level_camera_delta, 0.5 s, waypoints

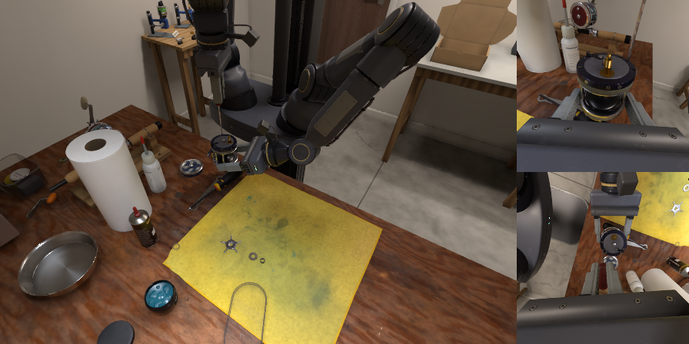R -98 347 637, 0 100 0, -18 0 -98, 11. L -89 521 606, -91 34 25, 27 0 96, 69. Base. Camera 594, 0 69 73, 100 0 0

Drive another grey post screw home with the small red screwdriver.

R497500503500362500489 L500499500500500500490 B500500500
